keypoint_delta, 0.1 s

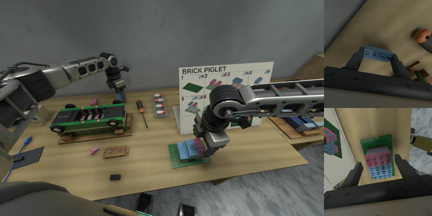R 146 379 182, 1 100 0, 18 0 -98, 78. L -246 418 501, 0 100 0, 69 0 -73, 63. Base. Head 12 46. Camera 464, 0 72 69, 100 0 0

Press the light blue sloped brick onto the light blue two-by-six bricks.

R519463516481501495518501506 L530468480490500504511500496 B500500500
